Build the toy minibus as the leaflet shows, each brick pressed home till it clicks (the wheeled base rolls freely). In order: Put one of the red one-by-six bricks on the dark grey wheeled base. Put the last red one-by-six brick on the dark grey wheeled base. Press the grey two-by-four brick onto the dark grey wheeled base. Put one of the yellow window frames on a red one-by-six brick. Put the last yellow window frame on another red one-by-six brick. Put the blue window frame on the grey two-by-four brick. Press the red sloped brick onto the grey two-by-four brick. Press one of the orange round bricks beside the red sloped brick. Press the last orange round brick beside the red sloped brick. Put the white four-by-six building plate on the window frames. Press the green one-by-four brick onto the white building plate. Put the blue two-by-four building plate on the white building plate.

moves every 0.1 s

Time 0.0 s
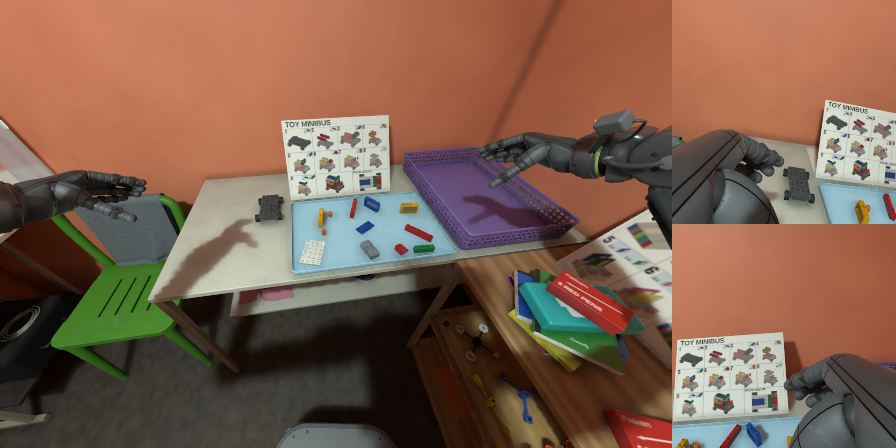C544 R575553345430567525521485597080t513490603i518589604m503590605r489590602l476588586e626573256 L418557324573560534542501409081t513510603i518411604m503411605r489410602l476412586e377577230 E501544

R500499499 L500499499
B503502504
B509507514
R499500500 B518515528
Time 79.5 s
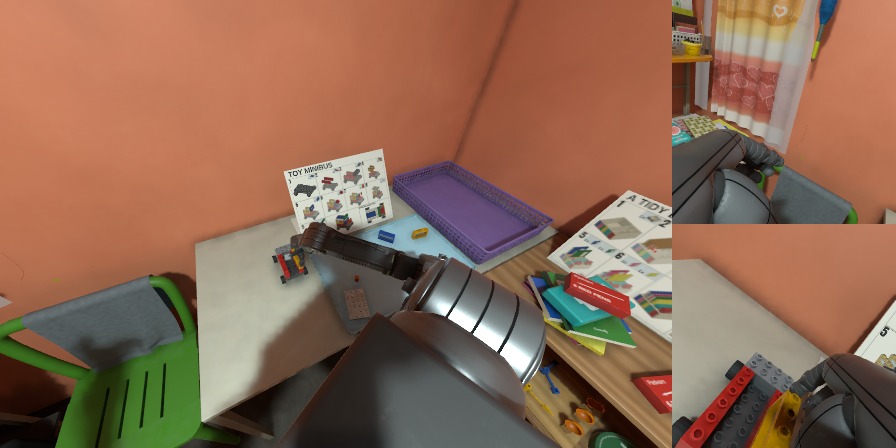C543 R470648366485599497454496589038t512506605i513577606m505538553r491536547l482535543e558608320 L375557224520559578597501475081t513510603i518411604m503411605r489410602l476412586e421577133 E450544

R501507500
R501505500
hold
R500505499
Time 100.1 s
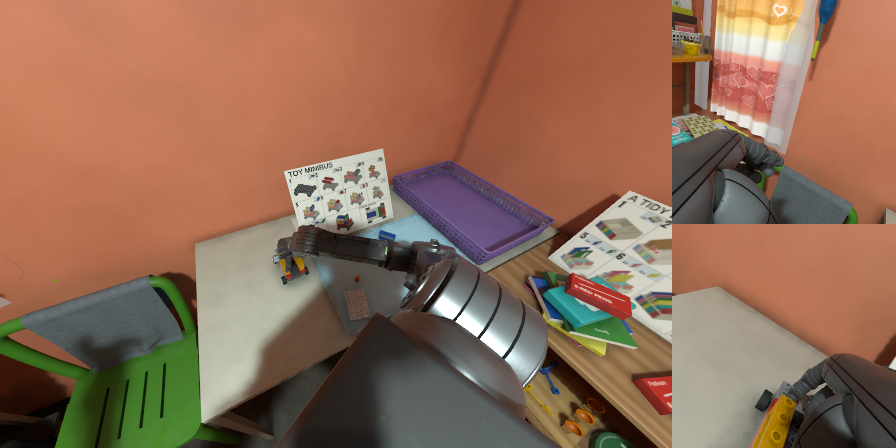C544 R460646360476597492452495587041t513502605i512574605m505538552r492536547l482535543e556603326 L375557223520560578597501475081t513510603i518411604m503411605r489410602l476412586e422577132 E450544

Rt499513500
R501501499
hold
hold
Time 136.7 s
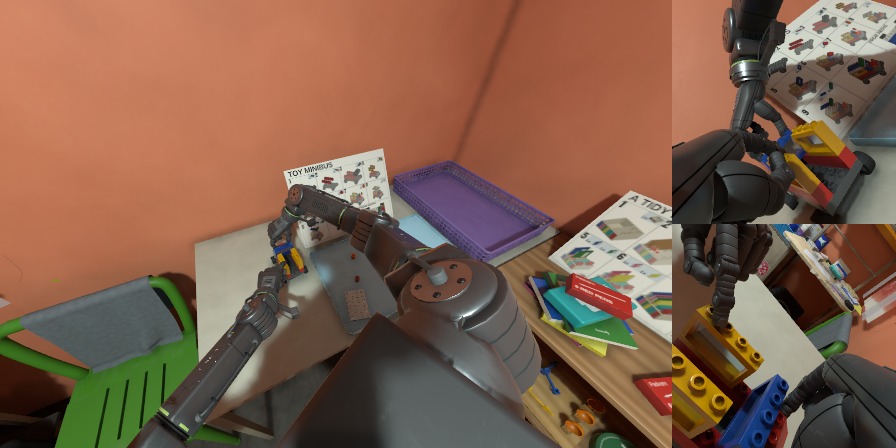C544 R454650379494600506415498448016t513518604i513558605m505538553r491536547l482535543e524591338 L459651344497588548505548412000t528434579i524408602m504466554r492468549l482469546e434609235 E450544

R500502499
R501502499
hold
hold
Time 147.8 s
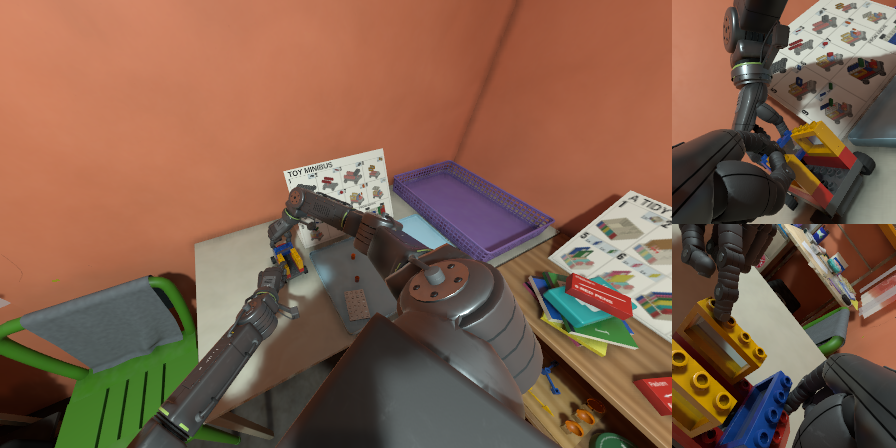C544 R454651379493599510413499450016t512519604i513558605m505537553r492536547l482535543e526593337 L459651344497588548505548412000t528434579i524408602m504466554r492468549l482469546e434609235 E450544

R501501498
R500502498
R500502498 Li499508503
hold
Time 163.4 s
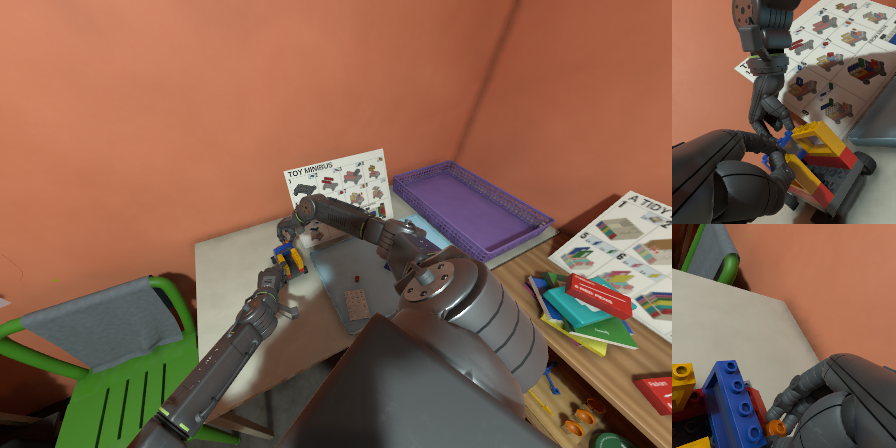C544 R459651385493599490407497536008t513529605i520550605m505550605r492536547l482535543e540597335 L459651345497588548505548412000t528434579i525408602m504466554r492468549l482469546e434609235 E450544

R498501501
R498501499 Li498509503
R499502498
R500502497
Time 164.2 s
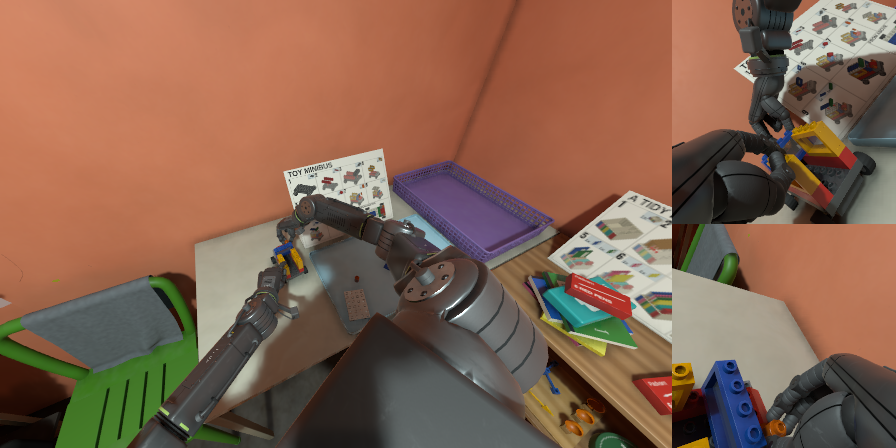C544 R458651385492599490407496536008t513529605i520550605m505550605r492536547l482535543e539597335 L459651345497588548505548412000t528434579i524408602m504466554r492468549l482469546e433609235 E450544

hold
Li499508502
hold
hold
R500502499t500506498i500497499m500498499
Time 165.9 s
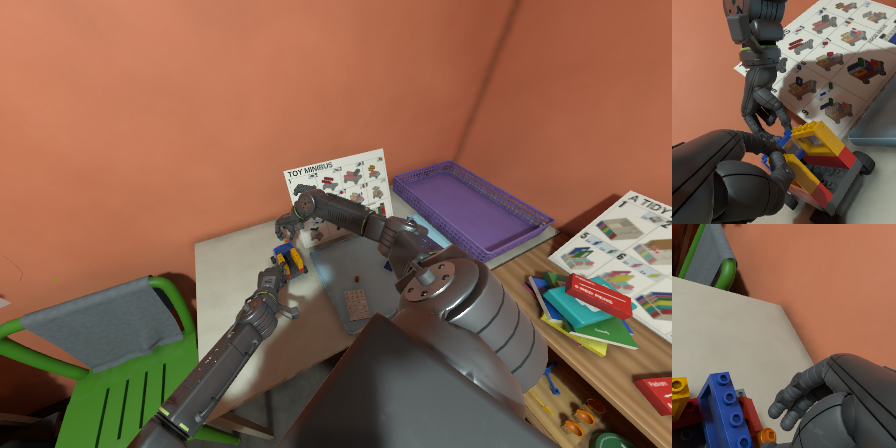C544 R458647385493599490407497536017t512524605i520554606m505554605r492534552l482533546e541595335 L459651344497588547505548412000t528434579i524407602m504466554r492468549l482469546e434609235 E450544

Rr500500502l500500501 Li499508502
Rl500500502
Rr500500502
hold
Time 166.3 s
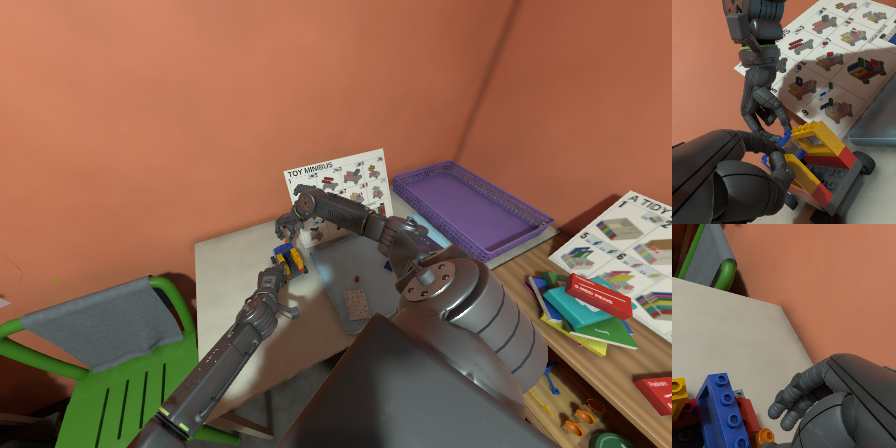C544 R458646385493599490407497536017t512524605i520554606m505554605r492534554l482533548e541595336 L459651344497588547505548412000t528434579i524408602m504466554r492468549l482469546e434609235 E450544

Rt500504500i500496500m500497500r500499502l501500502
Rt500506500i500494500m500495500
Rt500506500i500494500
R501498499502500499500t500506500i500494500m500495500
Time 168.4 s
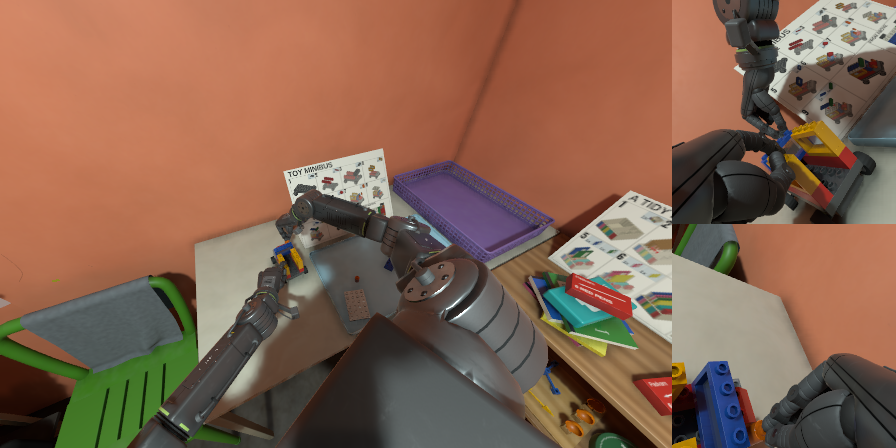C544 R459647386498600501407498536000t512536605i520542606m505543605r492535551l482534546e542595336 L459651344497588548505548412000t528434579i524408601m504466554r492468549l482469546e434609235 E450544

R500501497 Li498508503
R501503498
R501504498r500499501 Li498509503
R501505499
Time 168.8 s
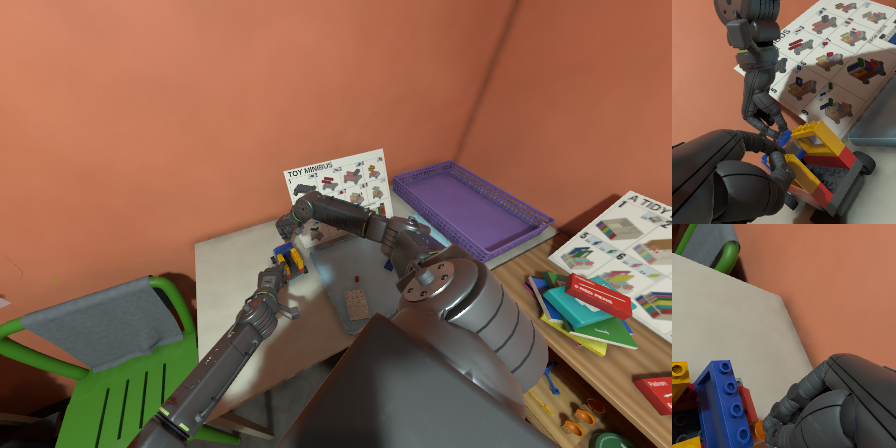C544 R459647386498600501407498536000t512536605i520542605m505543606r492535552l482534547e542595336 L459651345497588548505548412000t528434579i524408602m504466554r492468549l482469546e434609235 E450544

R500503499
R500502499
R500500499
R500498499
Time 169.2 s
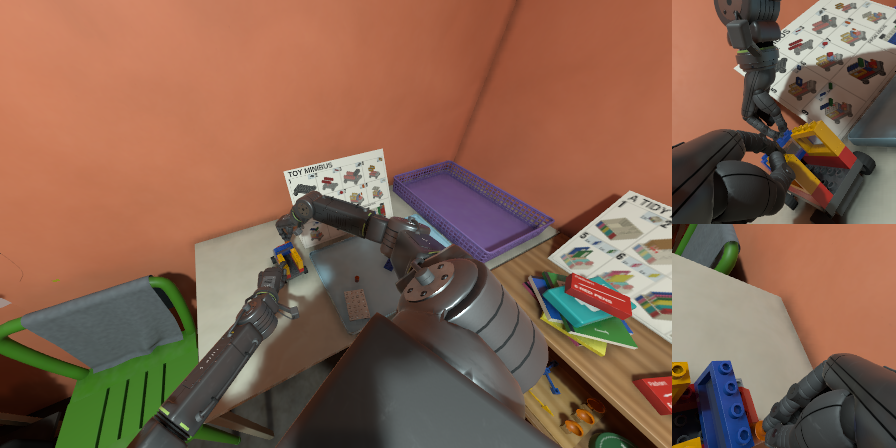C544 R459648386498600501407498536000t512536605i520542605m505543606r492534553l482534547e542595336 L459651345497588548505548412000t528434579i524408602m504466554r492468549l482469546e434609235 E450544

R501496499
R500494499
R500493499
R500493499
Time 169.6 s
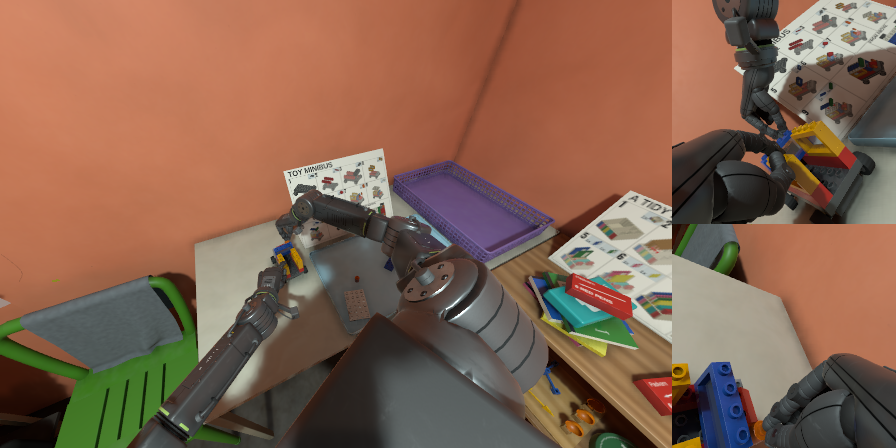C544 R459646385498600501407498536000t512536605i520543605m505543606r492534553l482534547e542595336 L459651344497588548505548412000t528434579i524408602m504466554r492468549l482469546e434609235 E450544

R500494499
Li499509503
hold
hold
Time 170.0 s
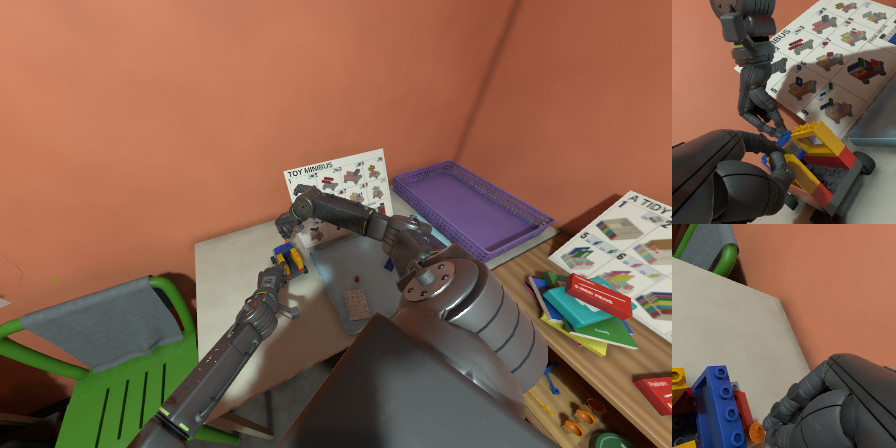C544 R459645386498600501407498536000t512536605i520543605m505543606r492534553l482534547e543594336 L459651344497588548505548412000t528434579i524408602m504466554r492468549l482469546e434609235 E450544

hold
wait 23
Li499508502
hold
hold
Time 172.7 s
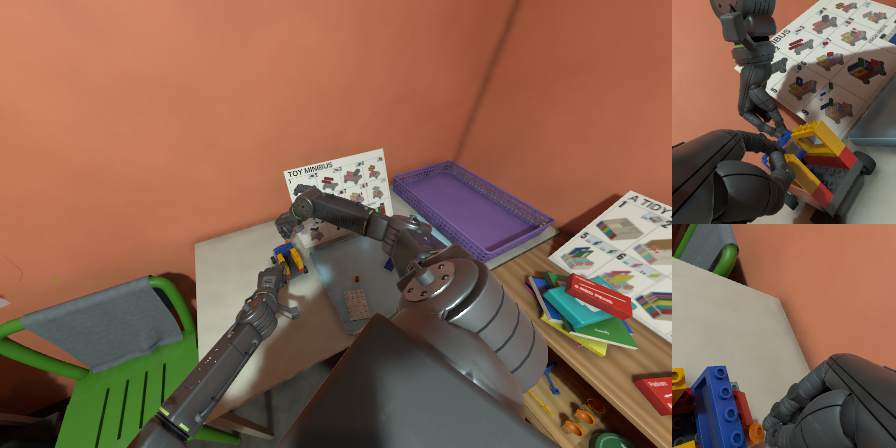C544 R459645386498600501407498536000t512536605i520543605m505543606r492534553l482534547e543594336 L459651344497588548505548412000t528434579i524408602m504466554r492468549l482469546e434609235 E450544

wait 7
Li498508503
hold
hold
hold
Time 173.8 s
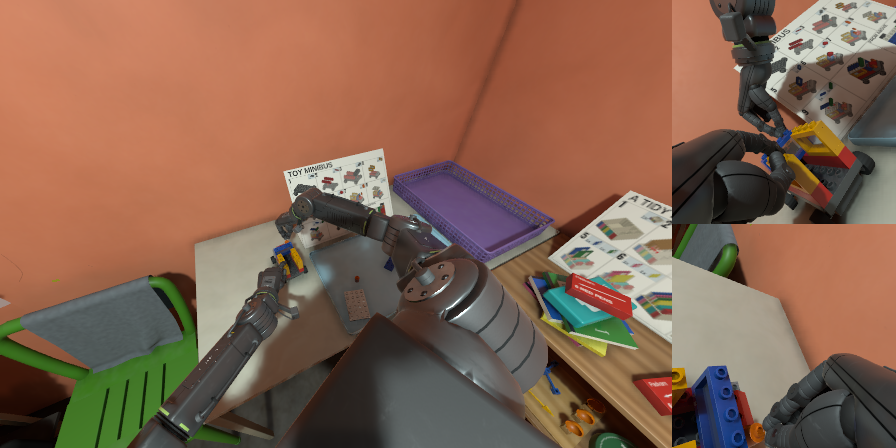C544 R459645386498600501407498536000t512536605i520543605m505543606r492534553l482534547e543594336 L459651344497588547505548412000t528434579i524407602m504466554r492468549l482469546e434609235 E450544

Li499509503
hold
hold
hold
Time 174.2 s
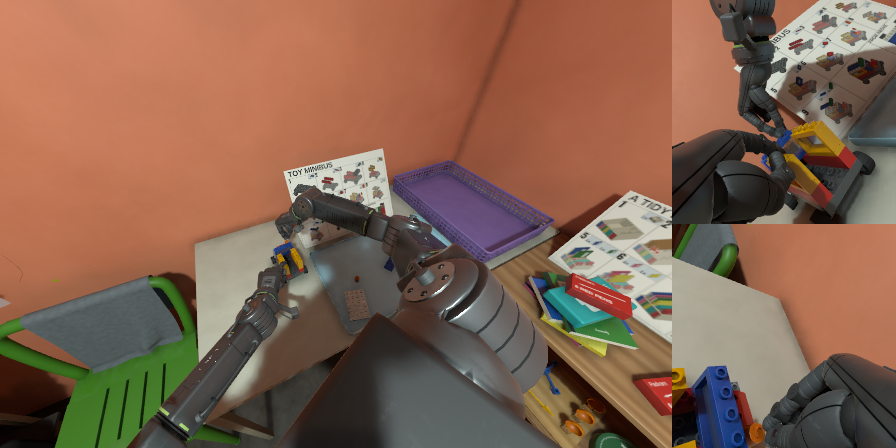C544 R459645386498600501407498536000t512536605i520543605m505543606r492534553l482534547e543594336 L459651344497588547505548412000t528434579i524408602m504466554r492468549l482469546e434609235 E450544

hold
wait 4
Li499509502
hold
hold
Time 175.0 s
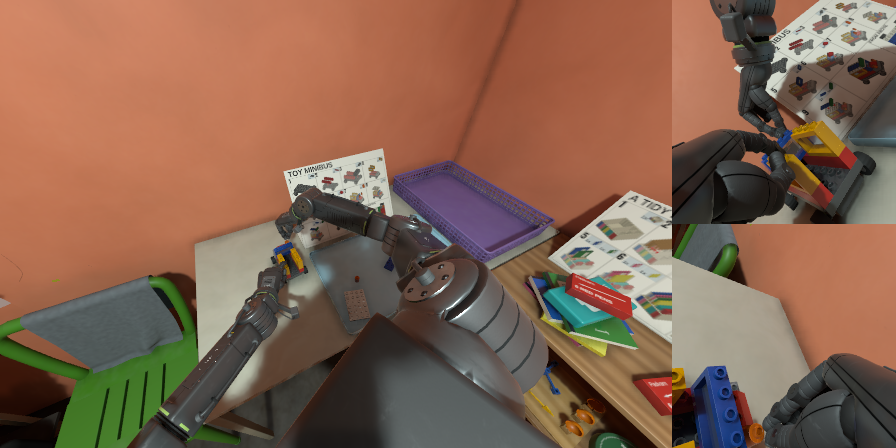C544 R459645386498600501407498536000t512536605i520543605m505543606r492534553l482534547e543594336 L459651344497588548505548412000t528434579i524408602m504466554r492468549l482469546e434609235 E450544

hold
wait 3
Li498509503
hold
hold
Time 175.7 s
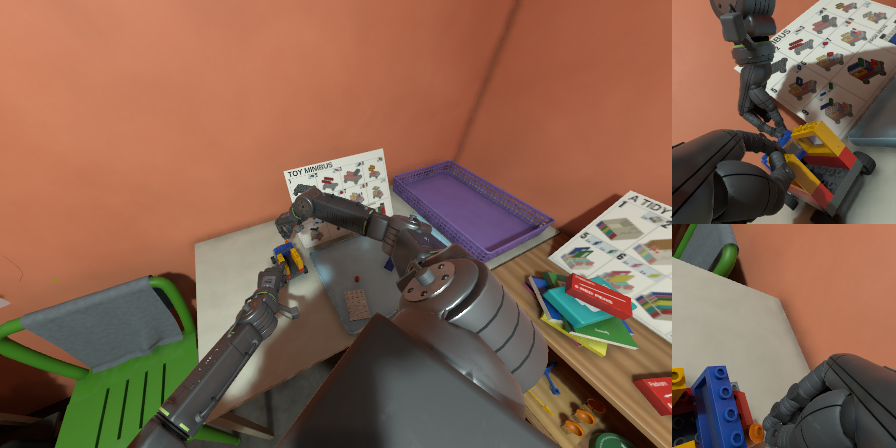C544 R459645386498600501407498536000t512536605i520543605m505543606r492534553l482534547e543594336 L459651344497588548505548412000t528434579i524408602m504466554r492468549l482469546e434609235 E450544

hold
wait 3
Li499509503
hold
hold
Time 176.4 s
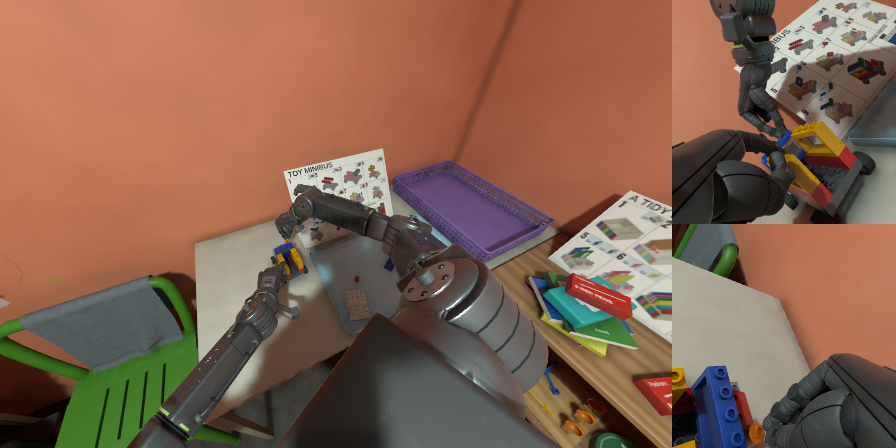C544 R459645386498600501407498536000t512536605i520543605m505543606r492534553l482534547e543594336 L459651344497588548505548412000t528434579i524408602m504466554r492468549l482469546e434609235 E450544

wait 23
Li498508502
hold
hold
hold
hold
Li499509503
hold
hold
hold
hold
hold
hold
hold
hold
hold
hold
hold
hold
hold
hold
hold
hold
hold
hold
hold
hold
hold
hold
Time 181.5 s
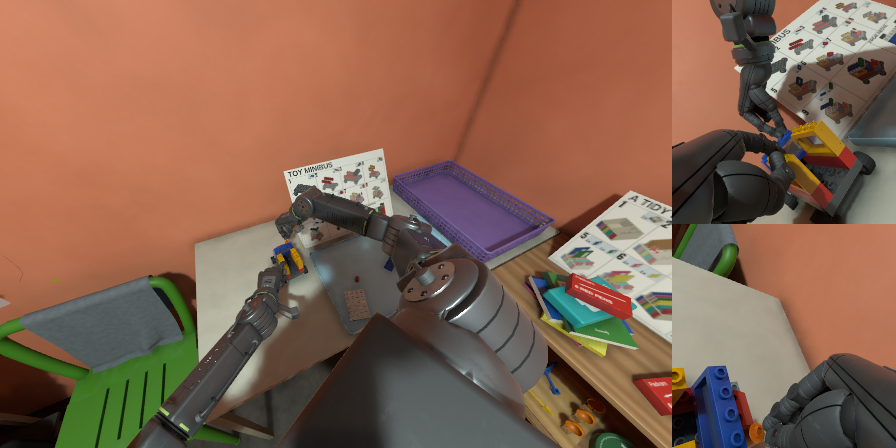C544 R459645386498600501407498536000t512536605i520543605m505543606r492534553l482534547e543594336 L459651344497588548505548412000t528434579i524408602m504466554r492468549l482469546e434609235 E450544

R503491497502499501500
R508483494504499501500t500501499i500501500m500502499l500499501
R518479489509497503500t500490500i501510501m500510500r500500501l500499502e535486501
R527480484513495505500t500481500i501517501m500514500r500500502
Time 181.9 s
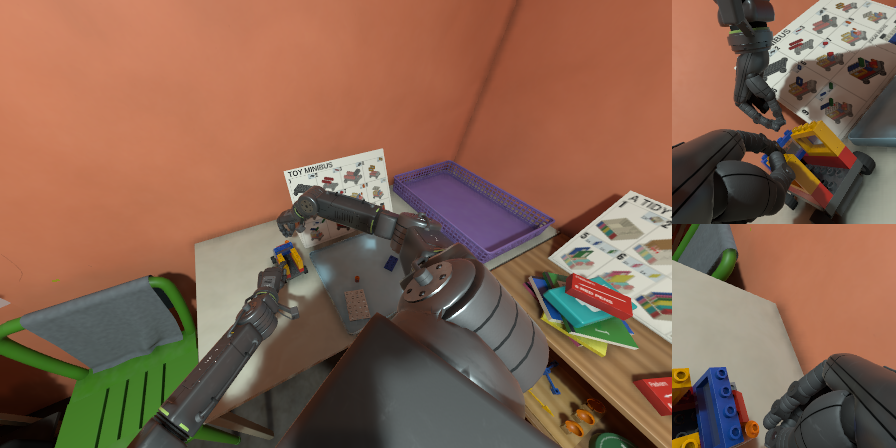C544 R462641384497600507406494534002t512533605i520547606m505548605r492534553l482533548e547592336 L459651344497588548505548412000t528434579i524408602m504466554r492468549l482469546e434609235 E450544

R535484480517493507500t500480500i500519499m500518500
R539488477519491507500l501500501
R544492474520490507500
R546495472519489505500i500502500
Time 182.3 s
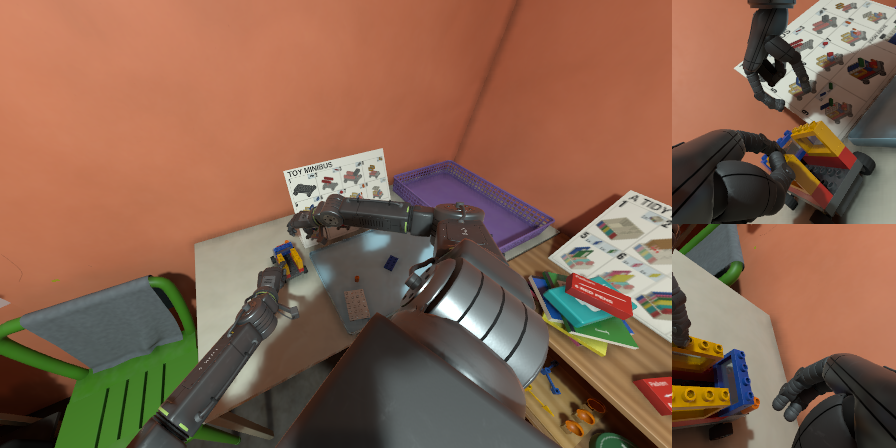C544 R475637379488595527405481524034t512516604i520563605m505563605r492534555l482533550e566583334 L459651344497588548505548412000t528434579i524408602m504466554r492468549l482469546e433609235 E450544

R539497474513490503500
R528498479507492501500
R519500485503494499500
R516501489
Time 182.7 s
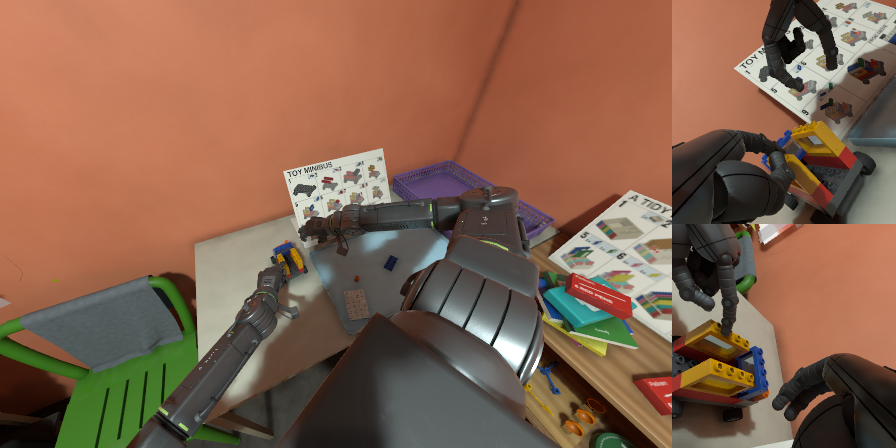C544 R484636373484592535403478514035t512515604i520563605m505564605r492534555l483533550e577572332 L459651345497588548505548412000t528434579i524408602m504466554r492468549l482469546e433609235 E450544

R516500490501497498500
R516500491
R518500492502498498500
R517500491501498498500e504475503
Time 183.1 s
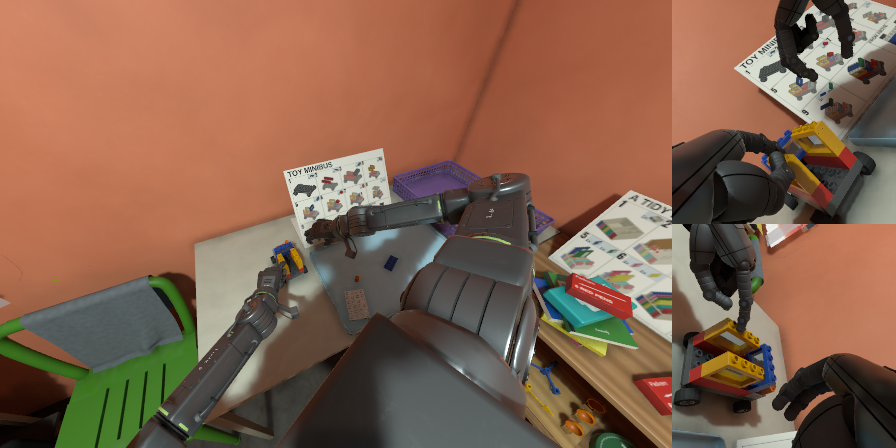C544 R489637371485592536403479512035t512515604i520563605m505564605r492534555l483533550e579565332 L459651345497588548505548412000t528434579i524408602m504466554r492468549l482469546e433609235 E450544

R517502487500497497500e508484497 Li499508503
R520503484498496496500e514495490
R526504483497496495500e520502483
R531504484496497493500e524505478
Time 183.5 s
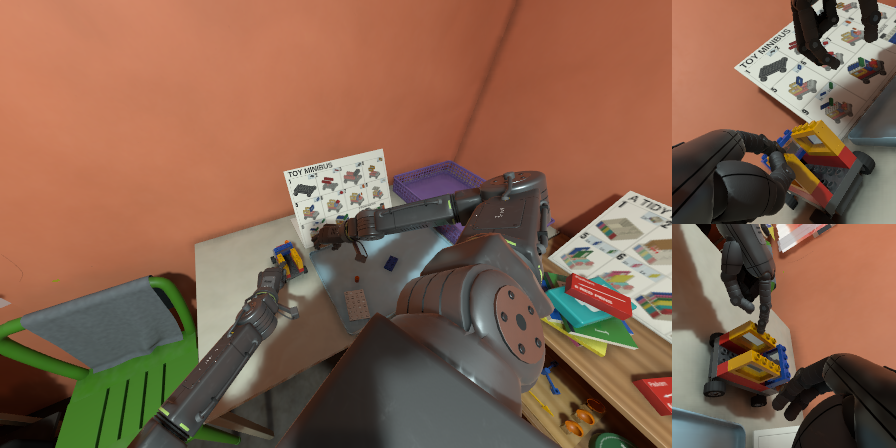C544 R496638366487593534402484508035t512515604i520563605m505564605r492534555l483533550e583562329 L459651345497588547505548412000t528434579i524407602m504466554r492468549l482469546e433609235 E450544

R538508482494496492500e527510472 Li499508502
R546514478492495490500e528516466
R550522474491493490500e528522461
R549529473492492492500e525528458 Li499508502
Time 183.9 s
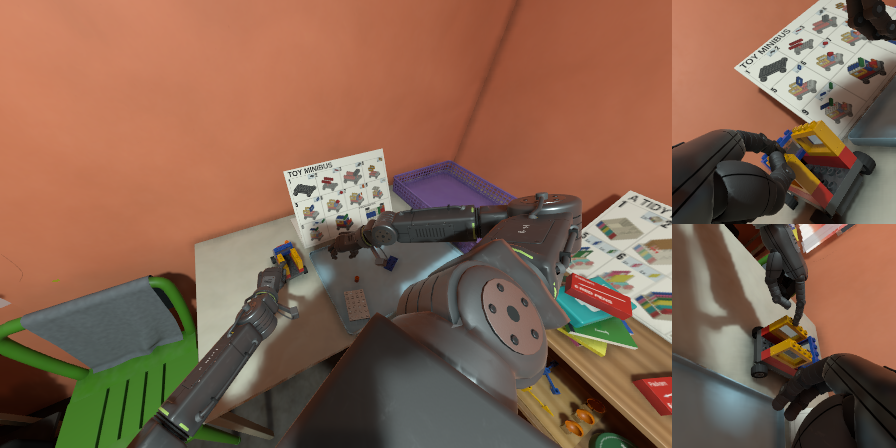C544 R510643360496596526400494504035t512515604i520563605m505564605r492534555l483533550e592567319 L459651345497588547505548412000t528434579i524408602m504466554r492468549l482469546e433609235 E450544

R541534476494493494500e517534462
R530537482496494497500e509538467
R518534488e502534477 Li499508503
R508529493e498527486
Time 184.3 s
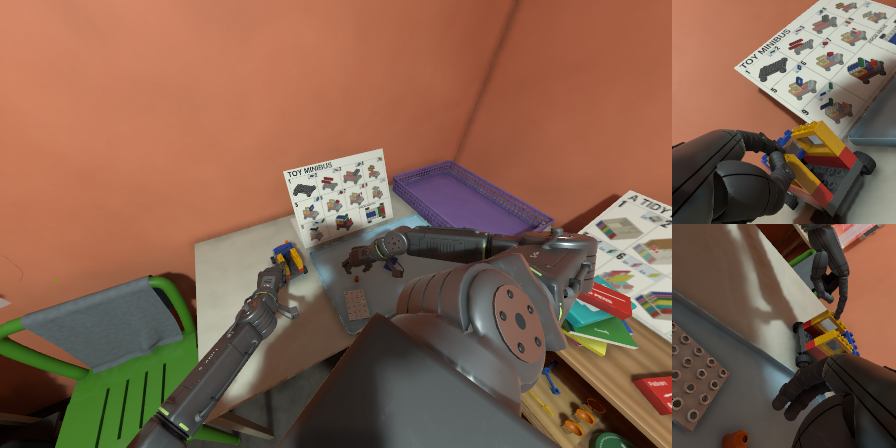C544 R519653355498598522400498499035t512515604i520563605m505564605r492534555l483533550e596577308 L459651345497588547505548412000t528434579i525408602m504466554r492468549l482469546e433609235 E450544

R502519496e497518493
hold
Li498509503
hold
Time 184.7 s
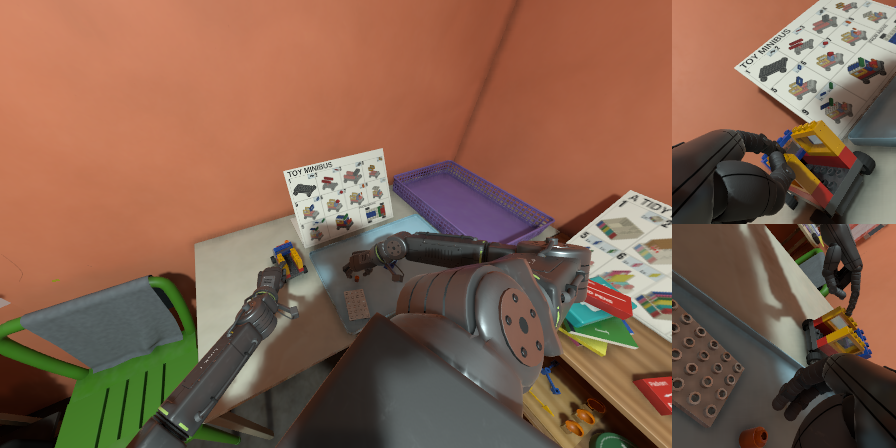C544 R520658354498598521400498498035t512515604i520563605m505564605r492534555l483533550e595581306 L459651345497588547505548412000t528434579i524408602m504466554r492468549l482469546e433609235 E450544

hold
R500505499t500502500i500499500m500499500
R499510500t500506500i500495500m500496500
R499514500
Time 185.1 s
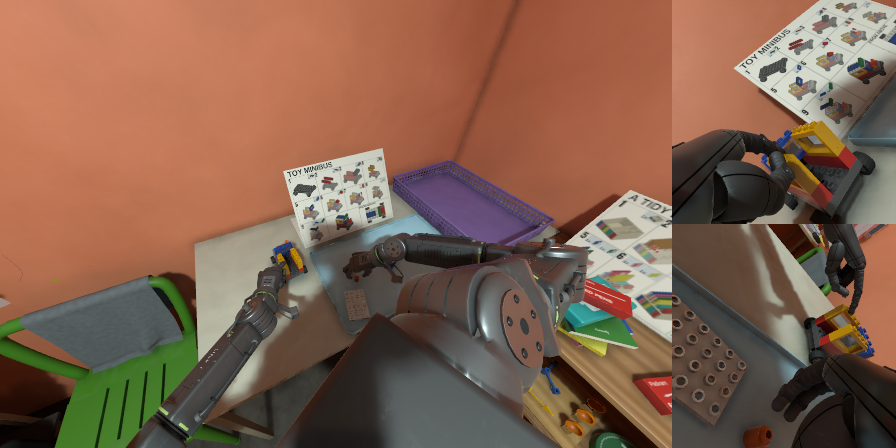C544 R520660355498598521400498498030t512518604i520561605m505562605r492534555l483533550e595582306 L459651345497588547505548412000t528434579i524408602m504466554r492468549l482469546e433609235 E450544

R499513500t500505500i500495500m500496500 Li499509502
R500509499t500504500i500495500m500496500
Rt500504500i500495500m500496500
R500501499t500504500i500495500m500496500
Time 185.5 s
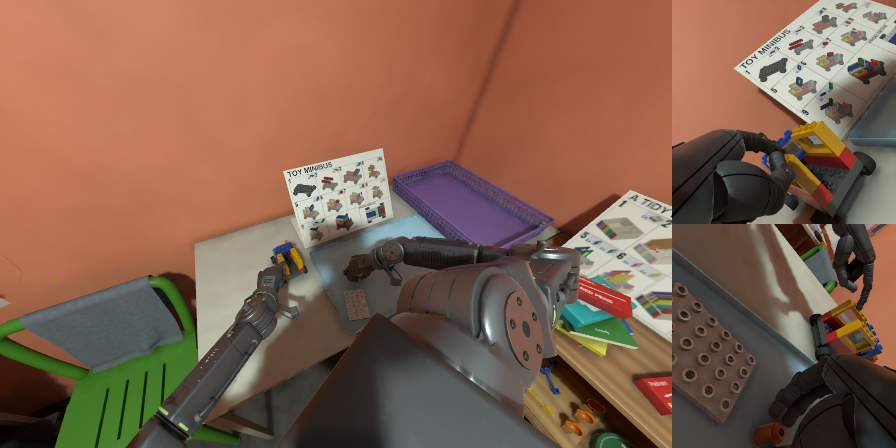C544 R520663354498598521400498498019t512523604i520555605m505557605r492534555l483533550e594584306 L459651345497588548505548412000t528434579i524408602m504466554r492468549l482469546e433609235 E450544

Rt500504500i500495500m500496500
Rt500504500i500495500m500496500
Rt500504500i500495500m500496500 Li498509503
Rt500504500i500495500m500496500
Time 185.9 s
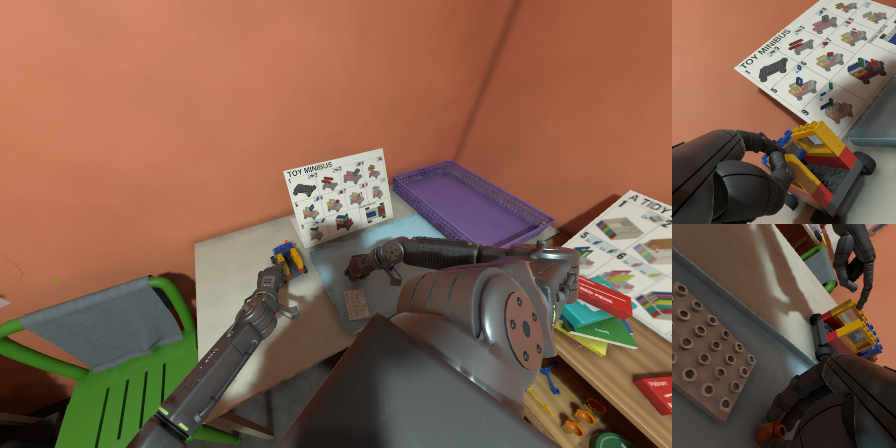C544 R520663355498598521400498498011t512527605i520550606m505552605r492534555l483533550e594584307 L459651345497588548505548412000t528434579i524408602m504466554r492468549l482469546e433609235 E450544

Rt500499500i499500500m500496500
Rm500495500 Li498509503
Rt501504499i499496499m500499500
R500498499t501511498i500494499m500499499l500500499
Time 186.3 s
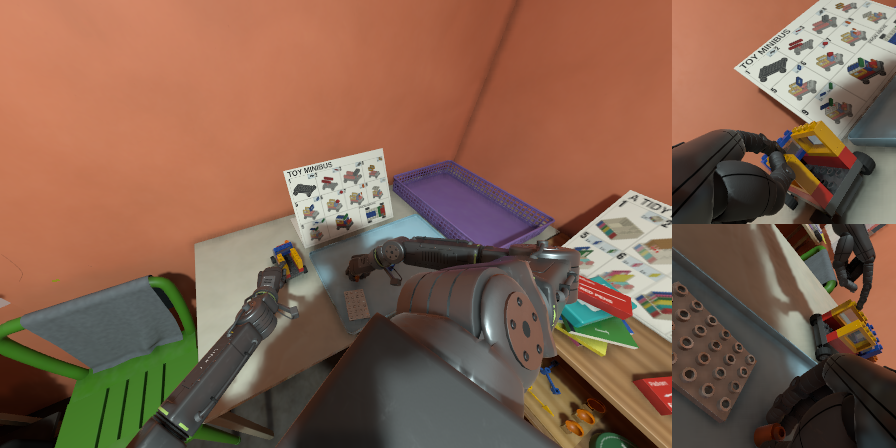C544 R520663355498598521400498498011t513526605i520549606m505550606r492534555l483533550e594584307 L459651345497588548505548412000t528434579i524408602m504466554r492468549l482469546e433609235 E450544

R500495499r500500497l500500498
R500492499t501511497i499495498m500498498
R499490499i498494498m500496498l500500498
R499490499r499500498l500500498
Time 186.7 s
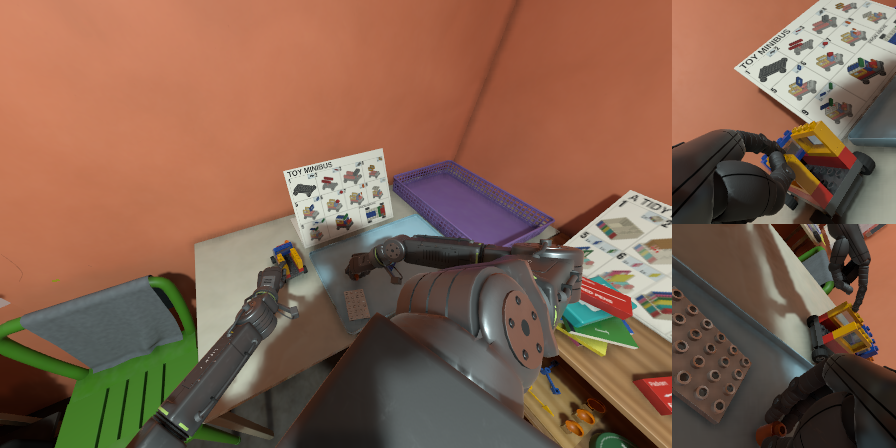C544 R520660355498598521400498498009t512529605i520549606m505551605r492534552l482533547e594583306 L459651345497588548505548412000t528434579i524408602m504466554r492468549l482469546e433609235 E450544

R500491498r499500498
R500494499i499493497r500500498l501501498
Rr500500498
Rt502510497r500501498l500501498
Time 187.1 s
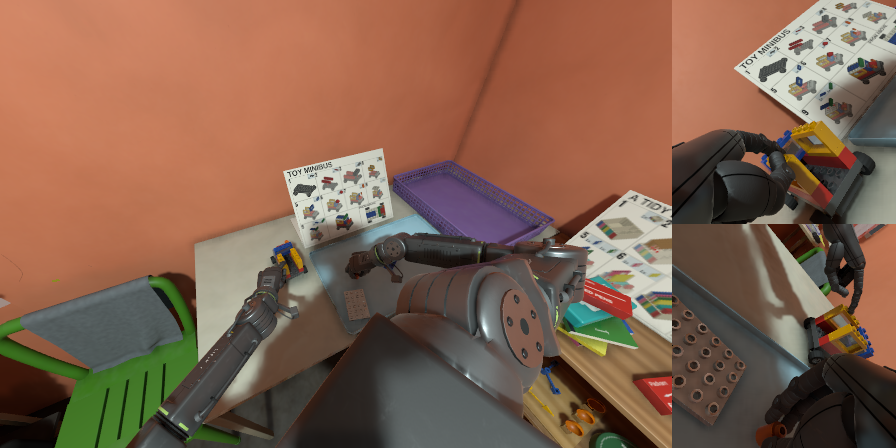C544 R520659355498598521400498498008t512528605i520548605m505551605r492534550l483534545e595582306 L459651345497588548505548412000t528434579i524408602m504466554r492468549l482469546e433609235 E450544

Rr500501498l500500498
Rl500500498
Rr500501498l500501499 Li499509503
Rt502511496i498493498
Rm500495498
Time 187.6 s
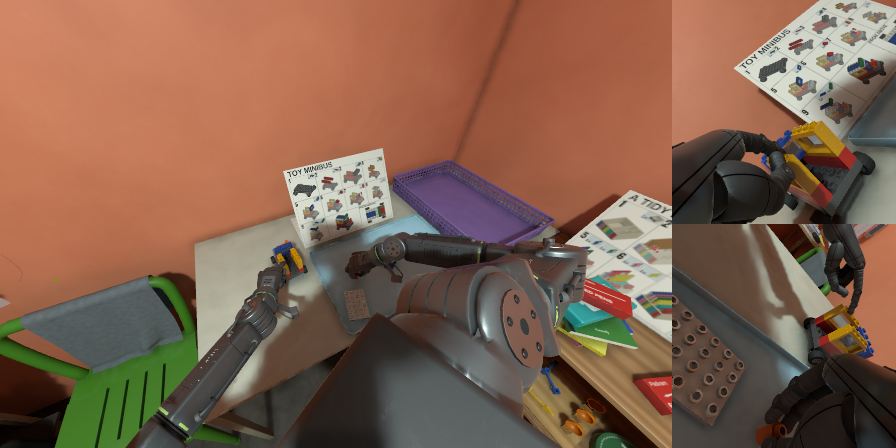C544 R520659355498598521400498498008t512528605i521548605m505551605r492535547l482535543e595582306 L459651345497588548505548412000t528434579i524408602m504466554r492468549l482469546e433609235 E450544

R500498499r499501499
R500490499i498492497e502501495
R499481499t502512496e503504490 Li499509502
R497468499500499500500e503509485
